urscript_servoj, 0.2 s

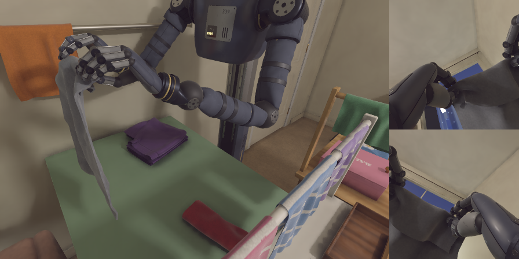R joints 33 21 -50 104 -71 -48 92, 642 -67 1320, 98 8 -18, 18 -3 98, 0, tips 21 45 122, 23 61 127, 3 54 125, -13 50 122, -28 52 109. L joints 21 9 -18 99 30 1 -12, 667 85 1319, 91 -37 -17, -17 3 -98, 0, tips 14 -47 120, 20 -62 126, 3 -61 126, -12 -53 121, -28 -55 109. Torso joints 929. Base. Camera 824 490 1441, -65 -55 -53, -66 75 3
servoj([0.5675, 0.3750, -0.8657, 1.8170, -1.2394, -0.8431, 1.6141]) # right
rq_move(255) # right
set_thumb([0.021, 0.045, 0.122]) # right
set_index([0.023, 0.061, 0.127]) # right
set_middle([0.003, 0.054, 0.125]) # right
set_ring([-0.013, 0.050, 0.122]) # right
set_little([-0.028, 0.052, 0.109]) # right
servoj([0.3703, 0.1579, -0.3090, 1.7252, 0.5305, 0.0209, -0.2101]) # left
rq_move(255) # left
set_thumb([0.014, -0.047, 0.120]) # left
set_index([0.020, -0.062, 0.126]) # left
set_middle([0.003, -0.061, 0.126]) # left
set_ring([-0.012, -0.053, 0.121]) # left
set_little([-0.028, -0.055, 0.109]) # left
set_torso([0.929])
set_base([0.000, 0.000, 0.0000])

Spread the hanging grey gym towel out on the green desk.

servoj([0.4653, 0.2800, -0.7205, 1.8158, -1.3092, -0.7075, 1.5625]) # right
set_thumb([0.019, 0.064, 0.112]) # right
set_index([0.020, 0.041, 0.119]) # right
set_middle([0.004, 0.048, 0.122]) # right
set_little([-0.028, 0.053, 0.109]) # right
servoj([0.3699, 0.1577, -0.3085, 1.7262, 0.5304, 0.0215, -0.2102]) # left
set_thumb([0.018, -0.063, 0.112]) # left
set_index([0.020, -0.044, 0.119]) # left
set_middle([0.004, -0.050, 0.121]) # left
set_base([0.000, 0.000, -0.0001])
